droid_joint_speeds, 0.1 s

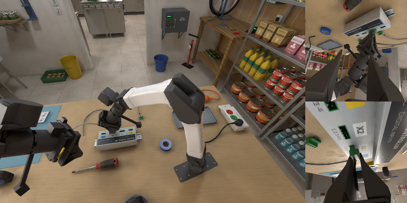R joints 43 16 104 28 70 -30, 350 16 58, 13 58 -81, -98 20 -2, 14. L joints 44 -34 112 62 78 -15, 203 131 216, 31 -57 -76, 89 46 1, 50. Camera -84 -30 648, 66 -26 -70, -37 -93 0

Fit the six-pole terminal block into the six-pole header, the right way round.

[0.00, -0.01, 0.02, -0.03, 0.00, 0.00, 0.95, 0.00, 0.00, 0.00, 0.00, 0.00, 0.00, 0.34]
